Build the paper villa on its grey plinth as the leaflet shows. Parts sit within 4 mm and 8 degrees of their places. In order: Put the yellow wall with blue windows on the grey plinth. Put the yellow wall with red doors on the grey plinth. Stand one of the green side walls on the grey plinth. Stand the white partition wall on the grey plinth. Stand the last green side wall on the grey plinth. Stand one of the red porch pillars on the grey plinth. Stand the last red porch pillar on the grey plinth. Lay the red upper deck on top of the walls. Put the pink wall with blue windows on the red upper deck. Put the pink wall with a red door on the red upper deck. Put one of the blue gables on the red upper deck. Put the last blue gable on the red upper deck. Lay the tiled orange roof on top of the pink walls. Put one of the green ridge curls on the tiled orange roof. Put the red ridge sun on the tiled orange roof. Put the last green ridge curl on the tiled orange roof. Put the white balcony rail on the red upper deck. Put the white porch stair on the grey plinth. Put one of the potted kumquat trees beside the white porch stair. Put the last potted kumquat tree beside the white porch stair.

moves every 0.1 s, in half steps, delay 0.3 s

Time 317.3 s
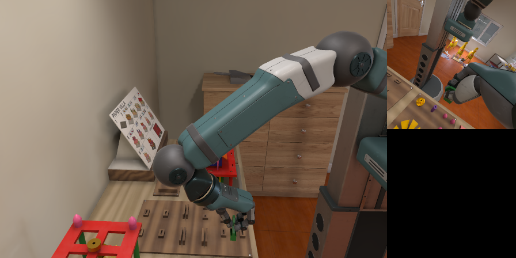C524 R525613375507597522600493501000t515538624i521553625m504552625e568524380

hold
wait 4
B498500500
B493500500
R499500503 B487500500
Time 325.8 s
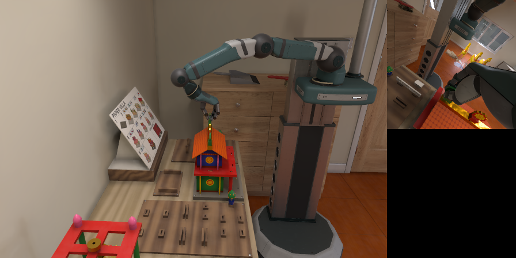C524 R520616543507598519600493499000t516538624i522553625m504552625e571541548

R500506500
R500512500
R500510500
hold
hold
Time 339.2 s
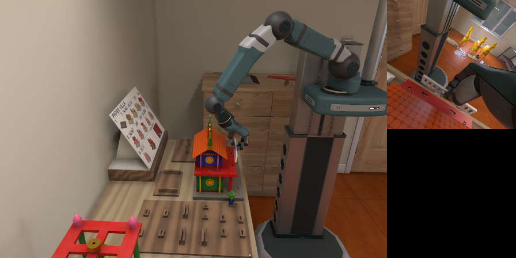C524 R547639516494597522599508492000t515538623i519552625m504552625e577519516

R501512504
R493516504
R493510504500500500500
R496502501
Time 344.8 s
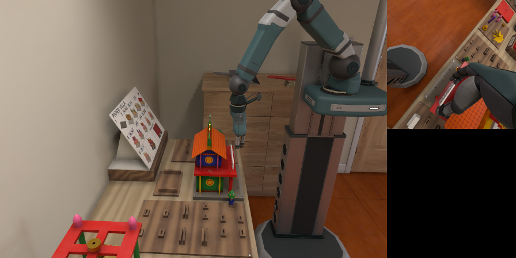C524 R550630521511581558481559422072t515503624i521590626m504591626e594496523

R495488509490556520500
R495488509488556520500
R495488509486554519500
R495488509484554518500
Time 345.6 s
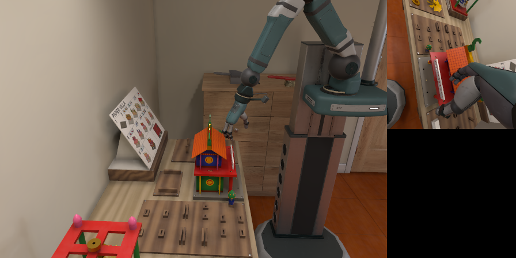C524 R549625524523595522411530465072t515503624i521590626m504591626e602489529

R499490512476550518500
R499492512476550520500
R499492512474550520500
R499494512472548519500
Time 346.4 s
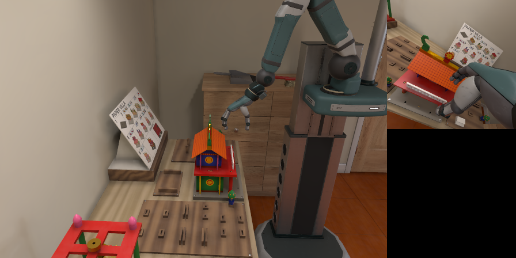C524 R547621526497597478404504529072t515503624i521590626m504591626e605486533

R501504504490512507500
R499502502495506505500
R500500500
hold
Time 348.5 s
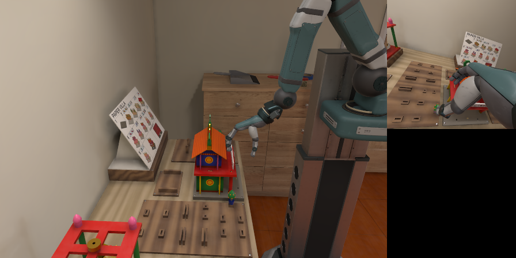C524 R543621462483593467412500547072t515503624i521590626m504591626e600488473

B558500500
B553500500
B546500499
B539500499
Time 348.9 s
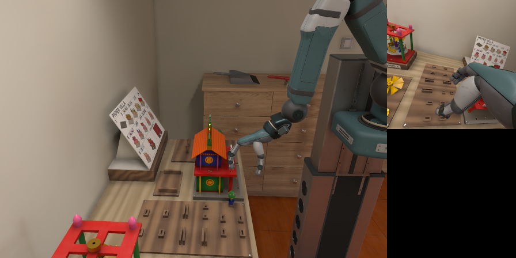C524 R542621439483593467412500547072t515503624i521590626m504591626e599488445

R499500502 B530500500
B521500500
B512500500
B505500498
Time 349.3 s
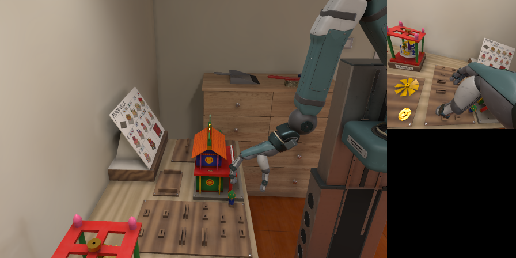C524 R541621421483593467412500547072t515503624i521590626m504591626e598488428

B501500493
B502500485
B505500476
R500500498500500500500 B507500468
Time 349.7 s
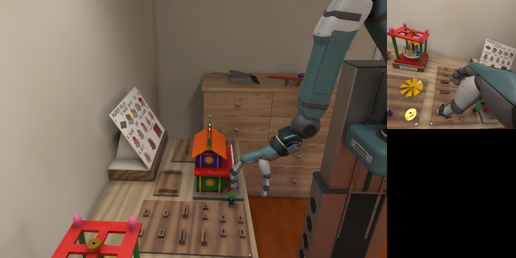C524 R541621420482593467412500548072t515503624i521590626m504591626e597488425

B508500460
R500500502 B509500453
B511499445
B513499439
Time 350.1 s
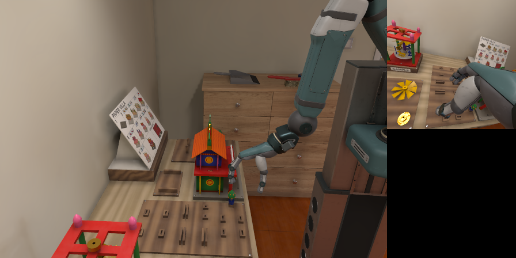C524 R539621426479593469417500555072t515503624i521590626m504591626e596488427

R500500500 B514499435
B514499430
B515499425
B516499422
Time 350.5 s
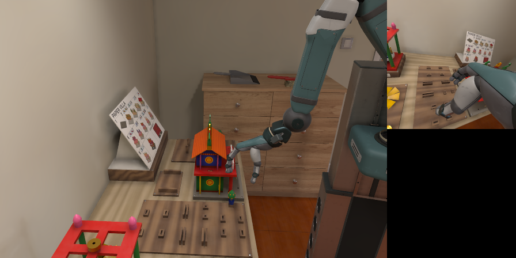C524 R538621443473593474430500571072t515503624i521590626m504591626e594488431

B517499420
B517499418
B517499418
R501500502 B516499418
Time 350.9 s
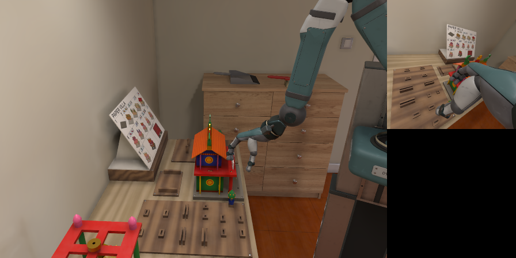C524 R540621459469593480446500584072t515503624i521590626m504591626e593488437

B516499420
B516499422
B515499426
B514499430
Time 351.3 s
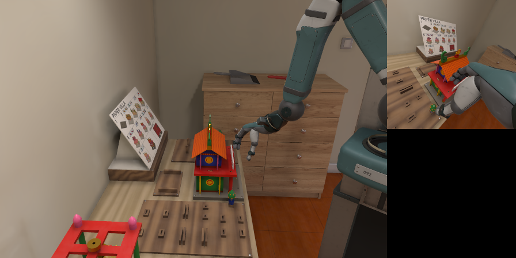C524 R548621478465593488469500595072t515503624i521590626m504591626e593488443

B513499435
B512499441
B511499447
R500500500 B510499454
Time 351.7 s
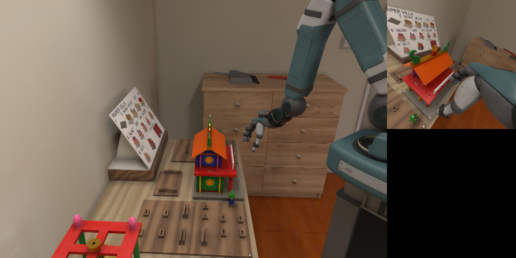C524 R557621492463593496490500600072t515503624i521590626m504591626e594488448

B508499462
R500500500 B506499470
B505499478
R500500500 B503499486
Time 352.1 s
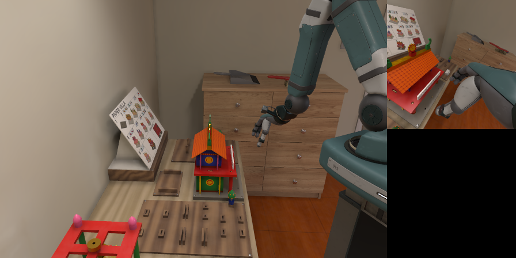C524 R565621500463593502505500600072t515503624i521590626m504591626e595488451

R498500499
hold
hold
R497502513 B500500500
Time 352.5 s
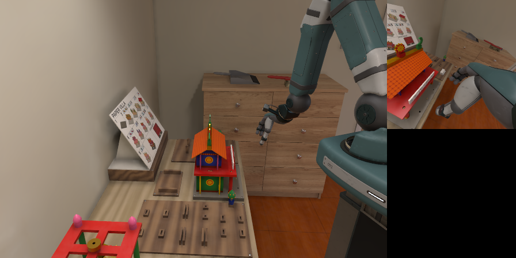C524 R568621502463593503509500600072t515503624i521590626m504591626e596488452

R492504529
R486512550500502500500
R482520568
R478528582500502500500
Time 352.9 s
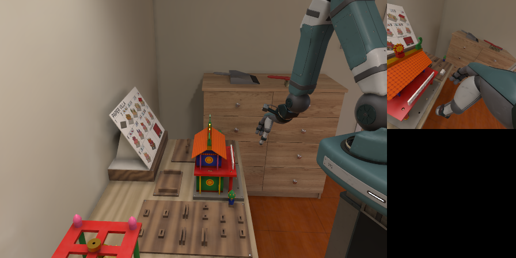C524 R567622505463593503509500600072t515503624i521590626m504591626e595489454

R476532591500502500500
R478536595500504500500
R480538596
R480542596502502501500
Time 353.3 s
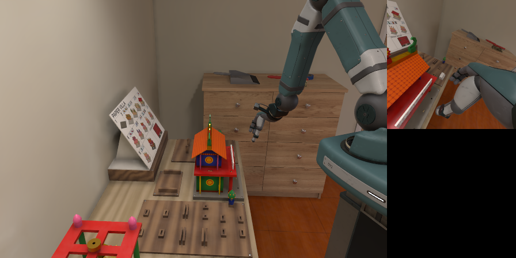C524 R561629524463593503511501599072t515503624i521590626m504591626e592497463

R481546595502502501500
R484548592502504501500
R483550589
R484556587
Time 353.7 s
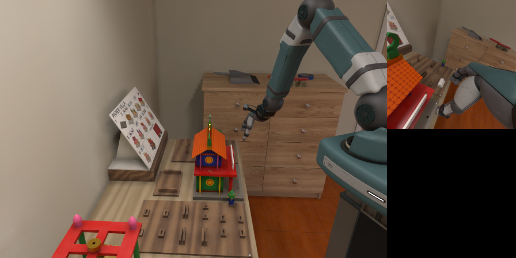C524 R557638545463593504513501599072t515503624i521590626m504591626e590511474

R487562584502502501500
R489568578502502501500
R491574569502502501500
R495572552
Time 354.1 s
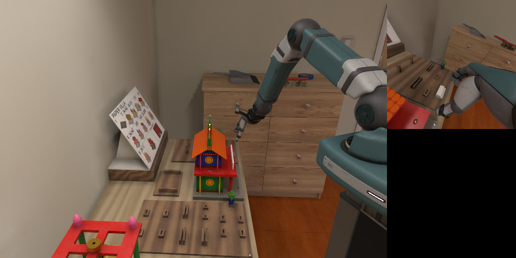C524 R553649561463593504514501599072t515503624i521590626m504591626e588529483

R497564533
R499548517
R502532507
R503516502
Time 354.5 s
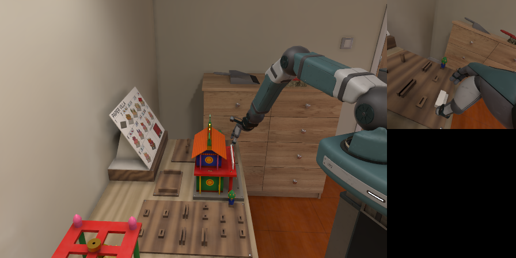C524 R551666573463593505516501599072t515503624i521590626m504591626e587549488

hold
hold
R500500500500500500500
R500502500
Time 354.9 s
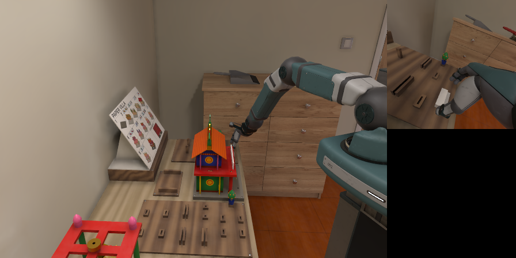C524 R551669574463593505516501599072t515503624i521590626m504591626e587554488

R497512500
R494522501
R492532501
R490538500
R493534499500498500500
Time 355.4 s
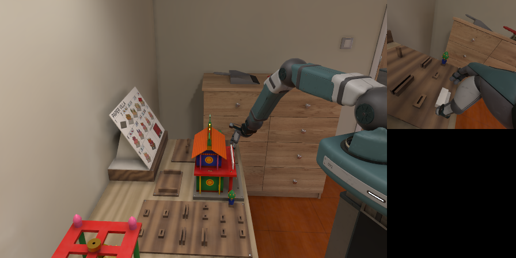C524 R551671574462593505516501599072t515503624i521590626m504591626e587556488

R494524501
R497512500502500501500
hold
hold
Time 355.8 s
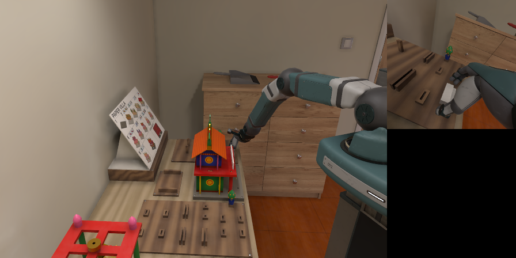C524 R549678574463593505515501599072t515503624i521590626m504591626e586564488

hold
Rt500512500i500489500m500488500
R500500500
Rt500511500i500489500m500488500
Rt500510500i500488500m500487500
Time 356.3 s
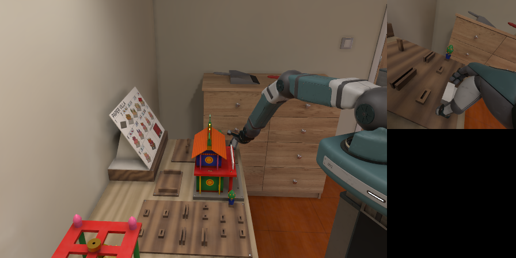C524 R549679574462592505515501599067t516505624i521587626m504588626e586565488

Rt500510500i500488500m500487500
Rt499499500i500499500m500499499
Rt500509499i500498499m500499498
Rt501518497i500493498m500497498
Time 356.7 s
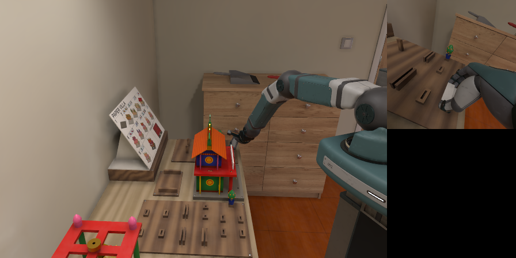C524 R549679574462592505515500599046t516513625i521574626m504575627e586565488

Rt501523496i499488497m501493498
Rt501521496
Rt501522496i499485497m500490498
hold
